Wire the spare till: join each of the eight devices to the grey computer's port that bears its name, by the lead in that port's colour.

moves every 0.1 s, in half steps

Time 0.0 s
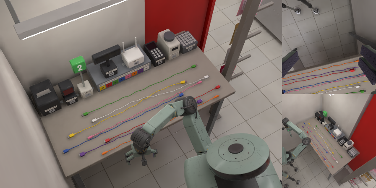C558 R496883395500600500402500480120e553857455

hold
hold
R500502494497502500500
R500504489492502500500
R504506480489504500500e507502505
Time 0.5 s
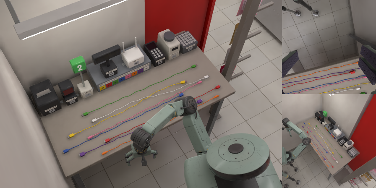C558 R496883394500600496402500481120e553858455

R504506472483508499500e513500505
R504506463477510499500e512502508
R506504456470512497500e514506512
R506502448466516496500e515506513
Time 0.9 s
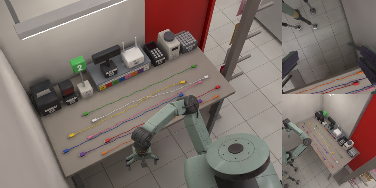C558 R497885386501598480401498489120e555858457

R508498441461520493500e518508513
R510492434456524491500e521510516
R507482431451528488500e525512518
R506470429447532484500e528512518
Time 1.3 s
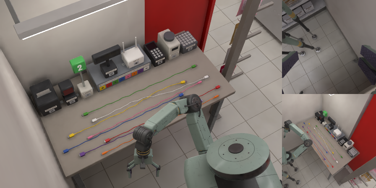C558 R499882372501587451400505507120e560860460

R503460429443536479500e529514520
R497446432437540476500e532516520
R491434440435544471500e536516521
R481422453432548465500e539518521
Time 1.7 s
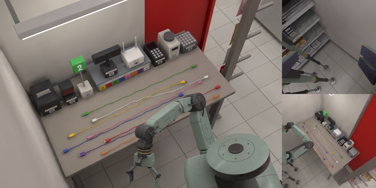C558 R498871359495559419409531528120e566862463

R469414466428552460500e539518521
R457410486427554456500e542520521
R446408509424556450500e544520522
R435412536421558447500e547522519
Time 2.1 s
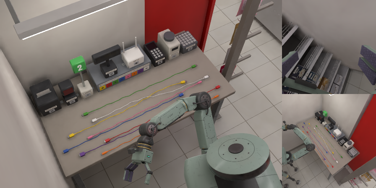C558 R488852357473518405439573531120e574864466

R427418562417560443500e550524519
R424428589416560442500e552526518
R428442613416558442500e556526516
R434460638415558440500
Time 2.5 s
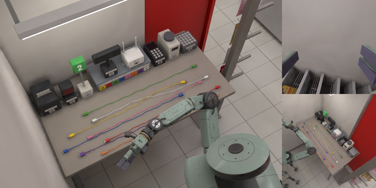C558 R473839376436485425483599495120e584869470

R446482656412558440500
R465504663412558443500e565532511
R489522662413554444500e568534508
R514534659414552446500e573534503
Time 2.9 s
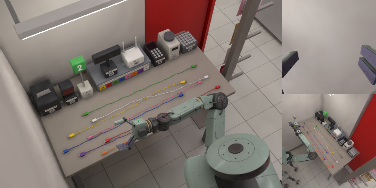C558 R467840409407485467509578438120e599874472

R537542640423548452500e571530497
R553556631425548452500e573522490
R556570617433548451500e564506484
R558588607437552449500e558488477
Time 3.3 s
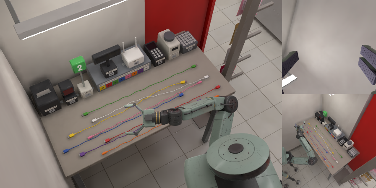C558 R478853436401512503501533406120e613880470

R563598594445554450500e548478475
R568598579454552453500e539474475
R577594568456552456500e534474474
R581586556462550459500e528474474
